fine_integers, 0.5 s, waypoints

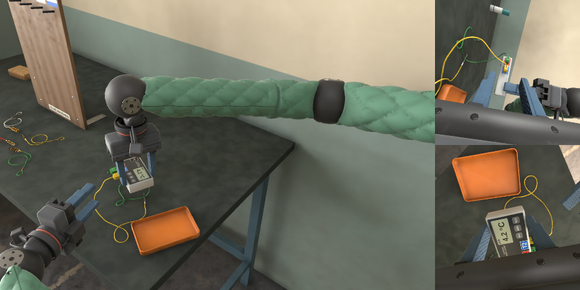R 926 -91 141, -1 0 -100, 55 83 0, 60. L 985 7 125, 11 -99 0, 3 0 100, 40. Camera 504 392 679, 34 -74 -58, -90 -44 4
92602,-9133,14086,-9050,-29960,25,5951,98463,668,12515,15724,1041,615,3969

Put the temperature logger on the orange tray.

89628,-7115,12973,-17752,-25863,28,4954,98480,635,12498,15656,1014,655,3969
